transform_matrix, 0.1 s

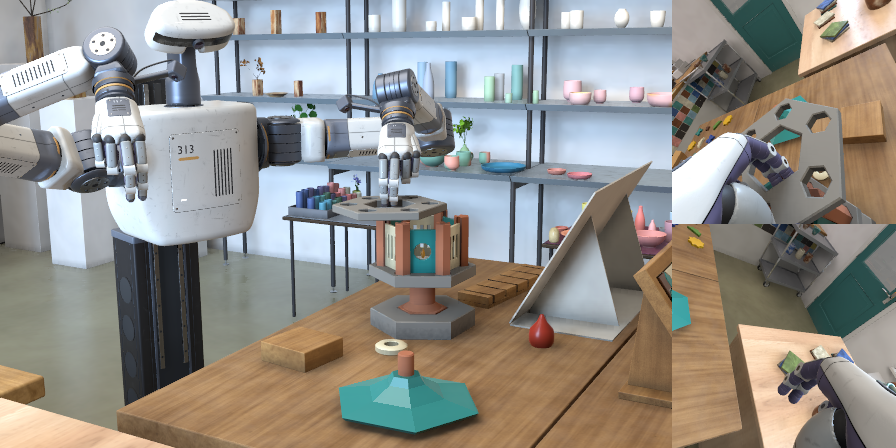R 453 -312 319, 0 0 -100, 93 -36 0, 67, tips 15 6 124, 24 88 125, 7 88 126, -10 41 66, -21 39 59. L 480 183 245, 4 -3 -100, -75 66 -5, 41, tips 15 -19 124, 24 -75 126, 7 -75 125, -10 -42 56, -22 -41 51. Base. Camera 1728 -913 547, -77 60 -21, 62 79 -2
right matrix: 0.362 0.932 -0.003 0.453 0.932 -0.362 0.005 -0.312 0.003 -0.005 -1.000 0.319; gripper: 0.067; thumb: 0.015 0.006 0.124; index: 0.024 0.088 0.125; middle: 0.007 0.088 0.126; ring: -0.010 0.041 0.066; little: -0.021 0.039 0.059
left matrix: -0.664 -0.747 0.038 0.480 -0.748 0.663 -0.031 0.183 -0.002 -0.049 -0.999 0.245; gripper: 0.041; thumb: 0.015 -0.019 0.124; index: 0.024 -0.075 0.126; middle: 0.007 -0.075 0.125; ring: -0.010 -0.042 0.056; little: -0.022 -0.041 0.051
base: 0.000 0.000 0.000

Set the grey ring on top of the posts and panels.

right matrix: 0.362 0.932 -0.003 0.452 0.932 -0.362 0.004 -0.312 0.002 -0.004 -1.000 0.319; gripper: 0.068; thumb: 0.015 0.005 0.124; middle: 0.006 0.088 0.125
left matrix: -0.677 -0.735 0.046 0.478 -0.736 0.676 -0.035 0.230 -0.005 -0.057 -0.998 0.243; gripper: 0.026; thumb: 0.020 -0.063 0.107; index: 0.021 -0.051 0.119; middle: 0.005 -0.052 0.117; ring: -0.010 -0.042 0.057; little: -0.021 -0.041 0.051
